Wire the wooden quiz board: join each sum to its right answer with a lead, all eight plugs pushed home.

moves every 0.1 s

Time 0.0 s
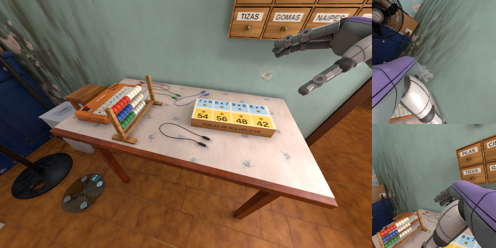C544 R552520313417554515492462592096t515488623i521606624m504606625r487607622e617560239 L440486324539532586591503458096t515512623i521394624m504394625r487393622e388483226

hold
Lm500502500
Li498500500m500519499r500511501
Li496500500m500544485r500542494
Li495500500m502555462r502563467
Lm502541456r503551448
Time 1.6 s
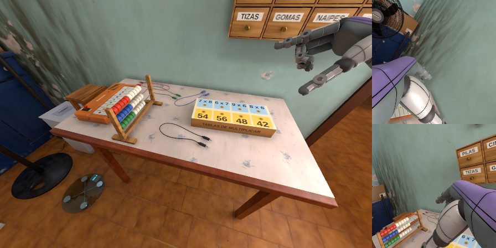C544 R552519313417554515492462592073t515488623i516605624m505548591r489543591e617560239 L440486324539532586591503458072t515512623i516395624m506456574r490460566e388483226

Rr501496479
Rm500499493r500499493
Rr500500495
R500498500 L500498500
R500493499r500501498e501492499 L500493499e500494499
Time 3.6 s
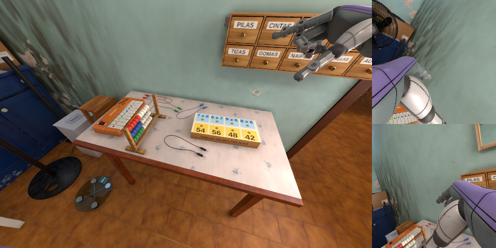C544 R553516321417554515492461592072t515488623i516605624m506543575r490540566e617556245 L441483331539531587591503458072t515512623i516395624m506456574r490460566e392480229

R500483500e498479496 L500482501e501474498
R500485501e497480494 L500485501e501474499
R500492501499500500500e498485494 L500493502499500500500e501480500
R500500502e499494496 L500500503
L500502502
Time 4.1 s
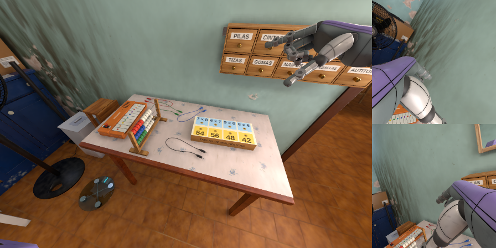C544 R553522325417554514491462592072t515488623i516605624m506543575r490540566e617558247 L441488337539533586591502458072t515512623i516395624m506456574r490460566e393479233

hold
hold
hold
Rt500503501i500497501 Lt500497501i500503501
Rt500509501i500492501 Lt500491501i500508501
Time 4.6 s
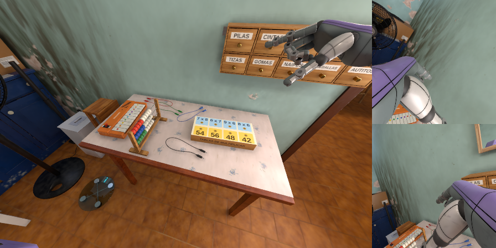C544 R553521325417554515491462592069t515489623i516604624m506543575r490540566e617558247 L441488336539532586591502458069t515511623i516396624m506456574r490460566e393479233

Rt500511501i500489501 Lt500489501i500511501
Rt500511500i500488499 Lt500489500i500512499
Rt500509497i499487491 Lt500491497i500513491
Rt500511491i500486484 Lt500489491i500514484
Rt501513483i501489484 Lt500487483i500511484
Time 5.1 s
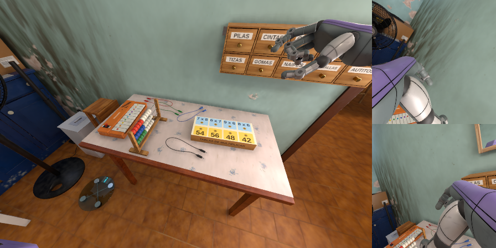C544 R553521325417554515491462592038t516508619i515580613m506543575r490540566e617558247 L441487336539532586591502458038t516492619i516420613m506456574r490460566e393479233

Rt500510486i501490491 Lt501490486i501510491
Rt500510490i501490497 Lt501490490i502510497
Rt500511497i501489500 Lt501489497i501511500
Rt501510499i500495500 Lt501490499i501505500
Rt501506500i500499500 Lt500494500i499500500
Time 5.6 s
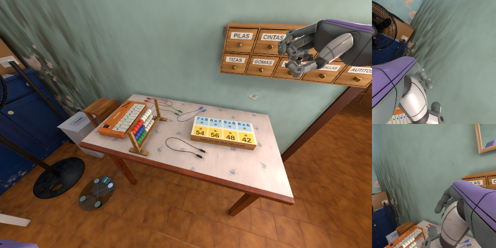C544 R553521325417554515491462592016t516525607i517568608m506543575r490540566e617558247 L441487336539532586591502458016t517475607i517432608m506456574r490460566e393479233

Rt500503498i501494497m500500498r500500499 Lt500497498i501506497m500500499r500500498
Rt500496500i500498500m501500500r501500500 Lt499504500i500502500m501500500r500500499
Rt500501500r500500501 Lt500499500m500500501r500501500
Rt500503500i500497500m500500501r499500500 Lt500496499i500503499m500500501r500500501
Rt501513495i502488494m500500497r500500497 Lt501486495i502512494m500500497r500500498
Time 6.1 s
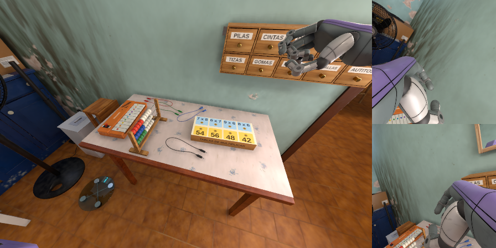C544 R553521325417554515491462592011t517528606i518564607m506543574r490540566e617558247 L441487336539532586591502458010t517472606i518436606m506457574r490460566e393479233

Rt501501500i500499500m499500500r500500499 Lt501499500i500501500m500500499r500499500
Rt500499501i499504502r500500501 Lt500502502i499496503m500500501r500500501
Rr500500502 Lt500505503
Rt500498501
Li500499500
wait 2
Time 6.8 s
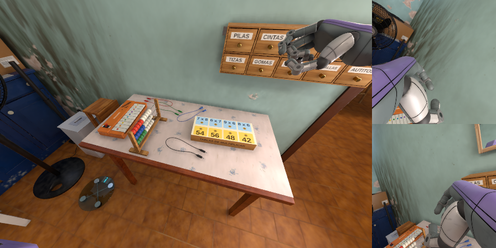C544 R553521325417554515491462592011t517528606i517565608m506543574r490540566e617558247 L441487336539532586591502458011t517472607i518435608m506457575r490460566e393479233

L500502501499500499500
L499508502497501495500
L498516503494502489500
R500500500 L497524504492503484500e490513503
L499530504489503478500e488517504
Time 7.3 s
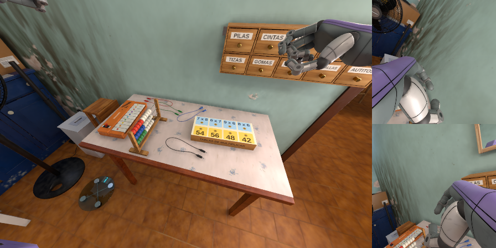C544 R553521325417554515491462592011t517528606i517565608m506543574r490540566e617558247 L441495337547532582588482456011t517472607i518435608m506457575r490460566e390483234

L502535504486504472500e486522505
L505540503484505466500e484527507
L509542502483505461500e482532508
L513540501481504456500e482537509
L517539501479503450500e483543511
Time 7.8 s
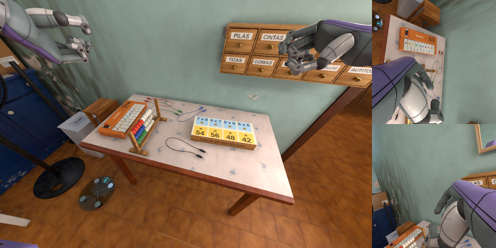C544 R553521325417554515491462592011t517528606i517565608m506543574r490540566e617558247 L447515338570513570549419466011t517472607i518435608m506457575r490460566e382498238

L519532501478501446500e485547511
L519527502477499441500e488552512
L517523505475497438500e491555511
L513520510472495435500e494559510
L507521515470493436500e500561512
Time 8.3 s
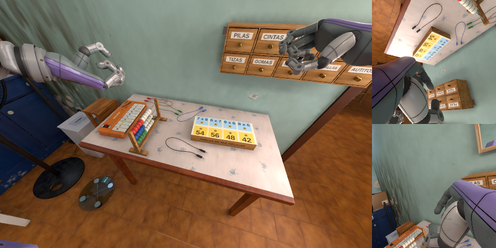C544 R553521325417554515491462592011t517528606i517565608m506543574r490540566e617558247 L454526342555471578446416508011t517472607i518435608m506457575r490460566e376525243

L502526520467491436500e504563510
L499534524463489436500e509565508
L499546524460488439500e515562508
L503558523457487442500e520560506
L510572519453488445500
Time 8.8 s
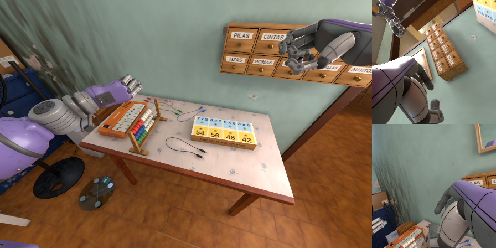C544 R553521325417554515491462592011t517528606i517565608m506543574r490540566e617558247 L453547353514494599402513514011t517472607i518435608m506457575r490460566e382557248

L519577514451489447500
L524574509449488450500e529544507
L527566504448487454500e527534510
L531561498448487458500e525527512
L533553491452488464500e523520513
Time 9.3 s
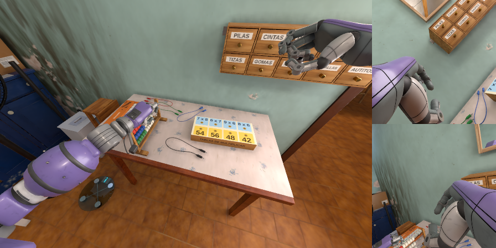C544 R553521325417554515491462592011t517528606i517565608m506543574r490540566e617558247 L467590356524571566457569442011t517472607i518435608m506457575r490460566e396579253

L536545485456490470500e521516513
L538539480458491475500e521514513
L537533477462493480500e519512512
L533526477468494484500e517509510
L528520478473496488500e514507508
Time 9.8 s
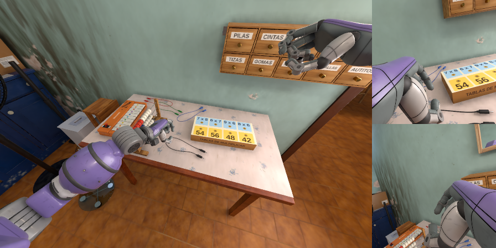C544 R553521325417554515491462592011t517528606i517565608m506543574r490540566e617558247 L486607344549585519487529405011t517472607i518435608m506457575r490460566e406586259

L524515480478497491500e512505507
L517510484484498494500e508504505
L511506489489499497500e506502504
L506503495494499499500e503501502
L502501499
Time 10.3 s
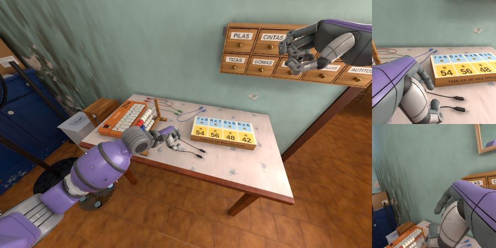C544 R553521325417554515491462592011t517528606i517565608m506543574r490540566e617558247 L494613336557582498493503400011t517472607i518435608m506457575r490460566e411588261

L500501500500500500500
hold
hold
hold
R498499500500500502500
R495496500499499504500
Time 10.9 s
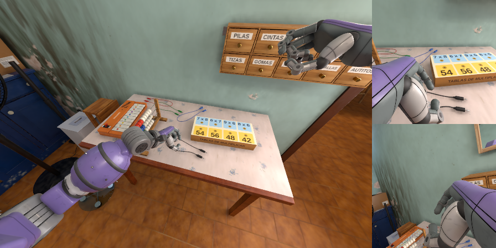C544 R553521325416552514492462592011t517528606i517565608m506543574r490540566e617558247 L494613336557582498493503400011t517472607i518435608m506457575r490460566e411588261

R492494500499498507500e499501502
R489490500499498511500e499501501
R487488500498497515500e498503502
R485485500497496519500e497505503
R484482500495495523500e496506504
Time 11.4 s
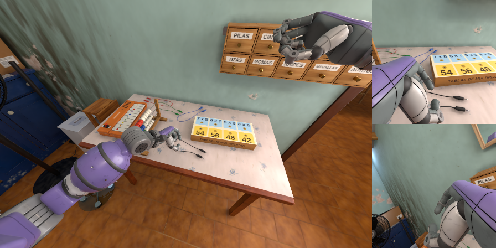C544 R546513325405530508496464593011t517528606i517565608m506543574r490540566e616559248 L494612336557582498492503400011t517472607i518435608m506457575r490460566e411588261

R485478500494495526500e495507505
R487476501492494529500e494507505
R490475502491494532500e494508505
R494474505488493535500e493509505
R499477508486493538500e492510506
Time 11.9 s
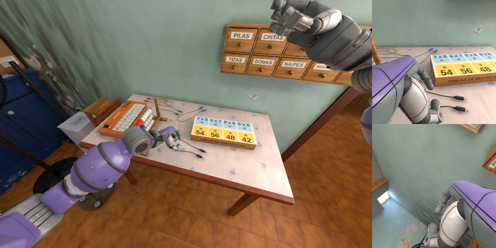C544 R541498326404474496501481598011t517528606i517565608m506543574r490540566e613563251 L494612336557582499493503400011t517472607i518435608m506457575r490460566e411588261

R505478512484493540500e491510506
R511485517481493542500e491511506
R516491522478493544500
R519502527475493545500
R522513531474494546500
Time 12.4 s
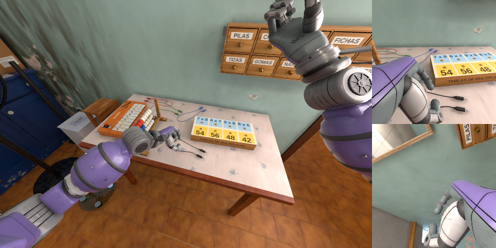C544 R550491337450414510489517598011t517528606i517565608m506543574r490540566e608569255 L494612336557582499493503400011t517472607i518435608m506457575r490460566e411588261

R522528535471496547500
R520544537468497547500e488510506
R516558535467499545500e489509506
R511571531465501544500e488509507
R504584525463502545500e488509508
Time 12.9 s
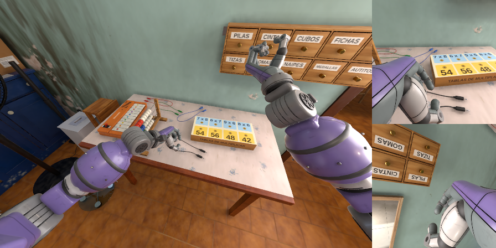C544 R561521357524425561457548576011t517528606i517565608m506543574r490540566e601575258 L494613336557582498492503400011t517472607i518435608m506457575r490460566e411588261

R499592516462504547500e489505509 L500499500
R497587507467508546500e491501510
R499573501474511543500e494496510
R501560497481513540500e497494510
R503550495486516536500e499493509
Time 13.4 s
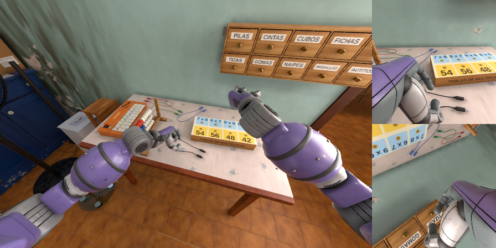C544 R562560360565491575433539563011t517528606i517565608m506543574r490540566e597575262 L494613336557582499493503400011t517472607i518435608m506457575r490460566e411588261

R504545492489518533500e500493509
R505540490491519530500e500492508
R505538489493521528500e500493507
R505533488495522526500e499492508
R505530487496522523500e499493507
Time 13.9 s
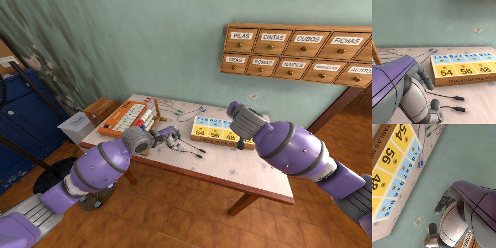C544 R564583353579540547444515581011t517528606i517565608m506543574r490540566e597572266 L494612336557582499493504400011t517472607i518435608m506457575r490460566e411588261

R506526486498523520500e500494506
R506523487499522518500e500494506
R506520488500521515500e500494505
R507516488501520513500e500494505
R506513489502519511500e500495504
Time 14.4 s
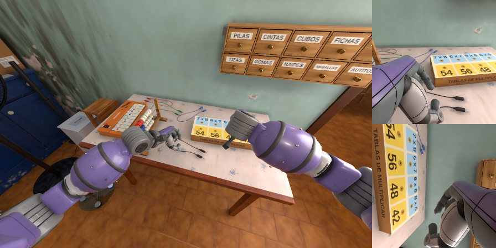C544 R568597345574566514479503598011t517528606i517565608m506543574r490540566e597568269 L494612336557582499493503400011t517472607i518435608m506457575r490460566e411588261

R506512490502517509500e499496504
R505508492503515507500e499496504
R504508493502512505500e499497503
R504506494502510504500e499498502
R503504496502508503500e499498502
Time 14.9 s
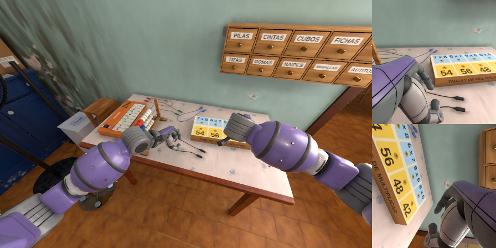C544 R570601340568573500503497600011t517528606i517565608m506543574r490540566e597567270 L494612336557582499493503400011t517472607i518435608m506457575r490460566e411588261

R502503497501506502500e500499502
R501501498501504501500
hold
R500500500500500500500
hold
hold
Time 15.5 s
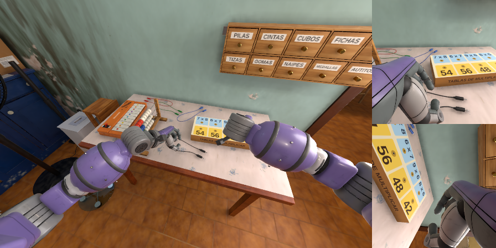C544 R571601339567574497508496600011t517528606i517565608m506543574r490540566e597566271 L494612336557582499492503400011t517472607i518435608m506457575r490460566e411588261

L509502503501504500500
L519507507501507499500
L528524510501509499500
L532544511502510500500
L530557510502510500500
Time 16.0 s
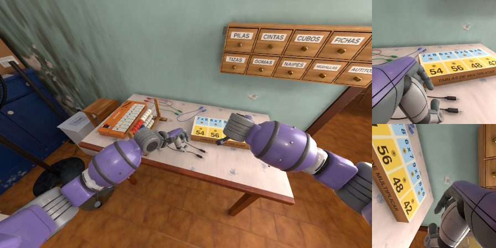C544 R571601339567574497508497600011t517528606i517565608m506543574r490540566e597566271 L505622340557582493480505402011t517472607i518435608m506457575r490460566e419590266

L524558508502509499500
L513539505
L504516502
hold
hold
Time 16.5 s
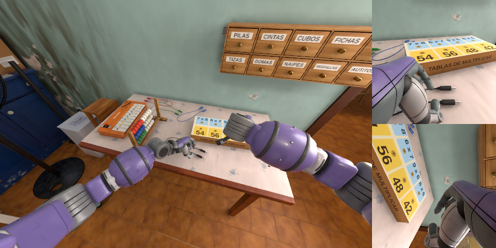C544 R571601339567574498508496600011t517528606i517565608m506543574r490540566e597566271 L511638342557581490473507404011t517472607i518435608m506457575r490460566e426592269

L510507499
L519514498500500501500
L518517498
L510515499
L504514499
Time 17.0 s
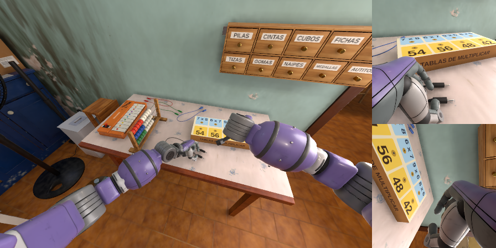C544 R571601339567574497508497600011t517528606i517565608m506543574r490540566e596566271 L517644341556582490472507404011t517472607i518435608m506457575r490460566e432595269

L502511499
L501508500
L500506500
L500503501
hold
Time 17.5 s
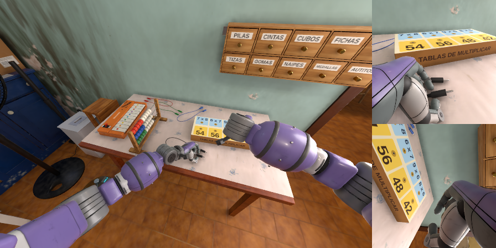C544 R571601339567574498508496600011t517528606i517565608m506543574r490540566e597566271 L518647341557582490473507404011t518471606i518435608m506457575r490460566e434595269

L500502500
hold
hold
hold
L500496500t499501500
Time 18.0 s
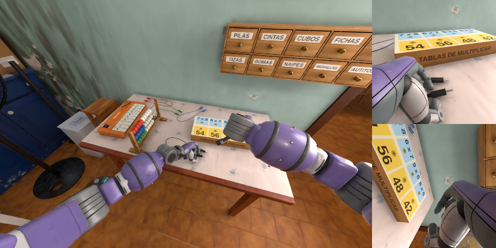C544 R571601339567574497508497600011t517528606i517565608m506543574r490540566e597566271 L518647341557582490473507404011t518471606i518435608m506457575r490460566e434595269

L500490500
L500486500
R500500500 L499487500
L500491500
Lt500499500
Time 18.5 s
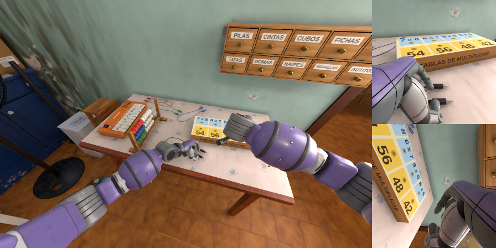C544 R571601339567574498508496600011t517528606i517565608m506543574r490540566e597566271 L518642341556582490473507404012t517472606i518435608m506457575r490460566e433595269

hold
L500500500
L500501500500499500500
L501504500500492500500
L502508501500486500500
L501510500500483500500
